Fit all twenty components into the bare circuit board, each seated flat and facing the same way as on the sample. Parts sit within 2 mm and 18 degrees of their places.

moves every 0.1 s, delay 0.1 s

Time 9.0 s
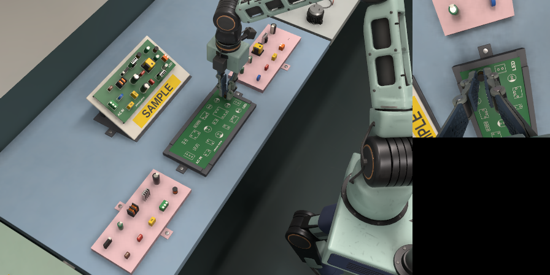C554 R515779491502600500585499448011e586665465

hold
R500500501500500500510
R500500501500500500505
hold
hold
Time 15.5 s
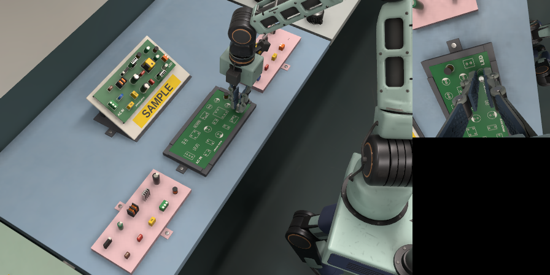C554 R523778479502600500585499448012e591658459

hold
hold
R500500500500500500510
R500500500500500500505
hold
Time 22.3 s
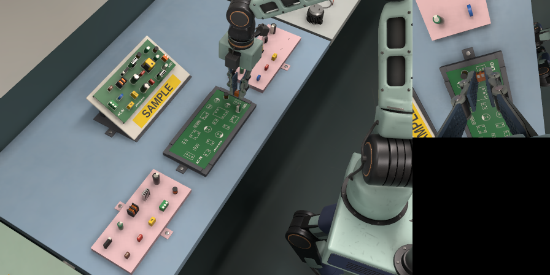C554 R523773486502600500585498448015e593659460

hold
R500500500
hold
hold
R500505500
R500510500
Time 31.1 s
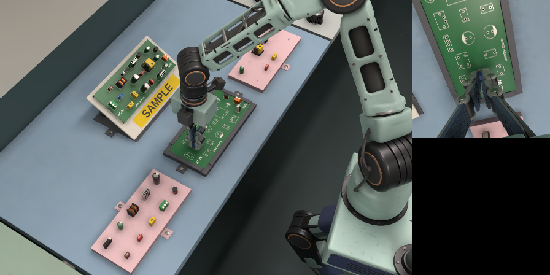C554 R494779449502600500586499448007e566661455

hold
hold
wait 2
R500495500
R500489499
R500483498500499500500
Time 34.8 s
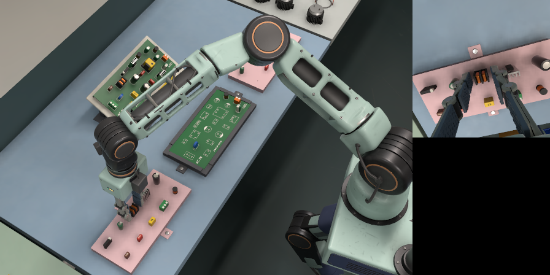C554 R457779401501600501552499586034e529684443

hold
hold
hold
hold
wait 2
R500495500
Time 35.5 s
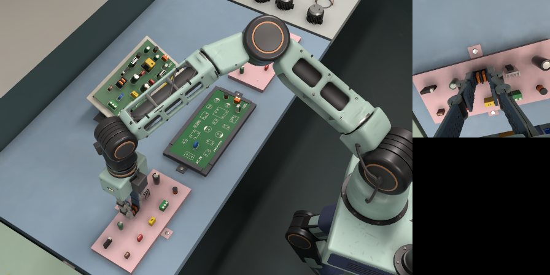C554 R457779401501600501552499586023e529684443

R500490500
R501483501
R503477504
R507474511
R513475521
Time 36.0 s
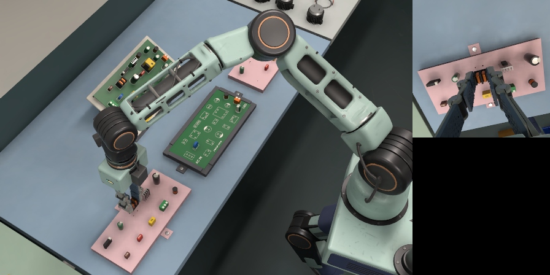C554 R458769404500600501552499586023e533679444

R520480531
R525486540500500499500
R529493546
R531498550
R531500550
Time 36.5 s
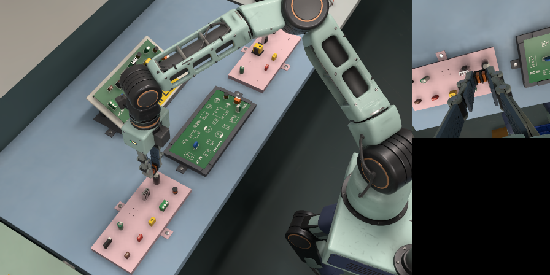C554 R472762426500600501552499586023e551672457

R531500550
R531500550
R531501549
R527504544
R523507537e525505513
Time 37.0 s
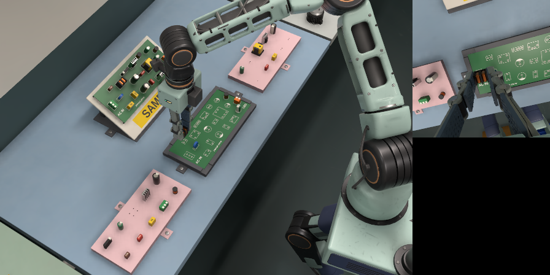C554 R489763452500600500552500586023e572670466

R515510524
R508513513
R503515505
R500514501
R499512499
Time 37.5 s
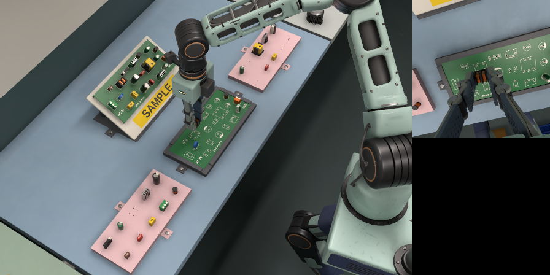C554 R493770459501600500552499586023e575673470

R500510500
R500506500
R500503500
hold
hold
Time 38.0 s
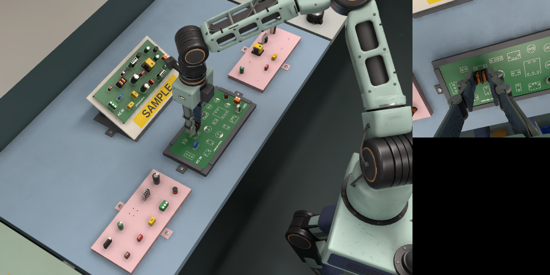C554 R493773459501600500552499586023e575675471

hold
R500505500
R500509500
R500510500
R500508500
R500507500500500501500
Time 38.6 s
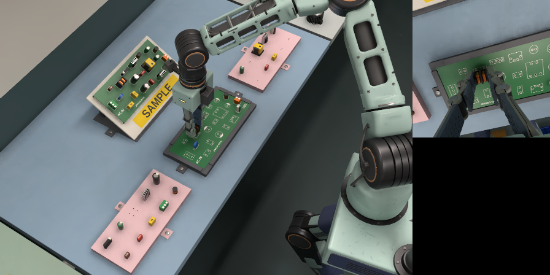C554 R493777459501600500552499586023e574676471

R500506500
R500503500
hold
hold
R500501500500500500510
R500501500500500500505
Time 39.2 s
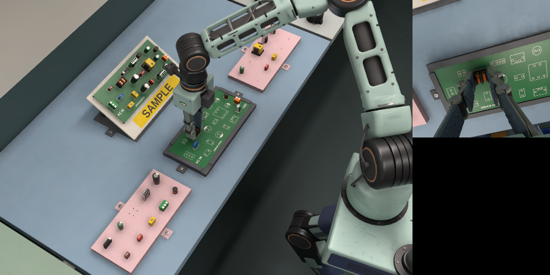C554 R493778459501600500552499586023e574677472

hold
hold
hold
hold
R500495500
R500489500
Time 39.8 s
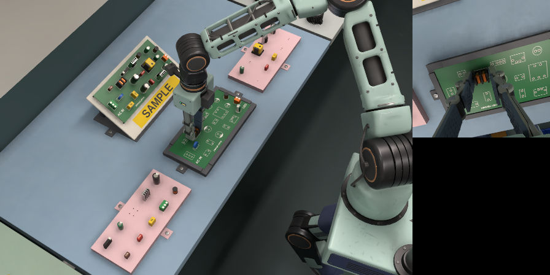C554 R493778459501600500552499586028e574676472

R500483499
R499480498500499500494
R496479491500494500500
R494481482500487499500
R489487469500478499500
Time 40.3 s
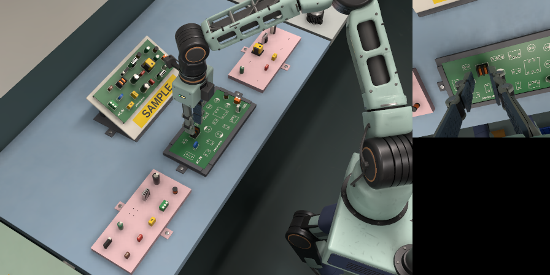C554 R492769456500600500546500589028e574673469

R484493457500471500500
R480498448500465500500
R479499444500461499500e464513493
R478500441500459500500e460515490
R478500441500460500500e459514486
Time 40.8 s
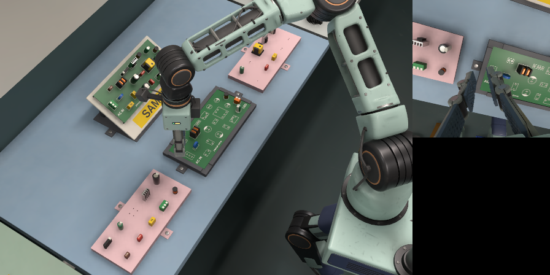C554 R483766430501600501485499599022e557677465

R478500439500459500500e457515481
R478502441500460500500e458516478
R481505448499465500500
R484509456499470500500
R489514472499480501500
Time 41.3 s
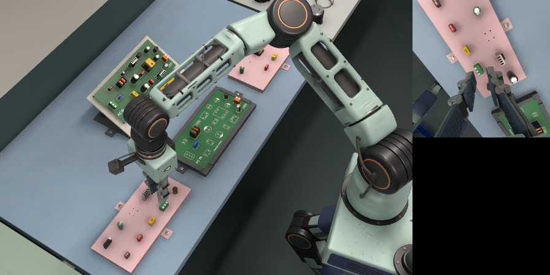C554 R471767400502600501423501564022e535686453

R494517486500490501500
R498518495500496501500
R499519499
R501517501
R500513500
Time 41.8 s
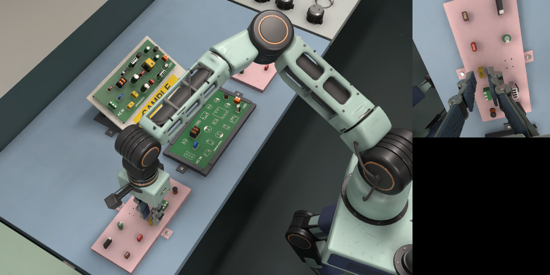C554 R469777394501600501414500551022e531691451

R500508500
R500504500
hold
hold
R500500500500500500478
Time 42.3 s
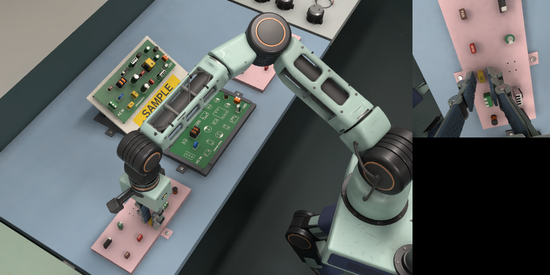C554 R469780394501600501414500552022e531691451

hold
hold
hold
hold
hold
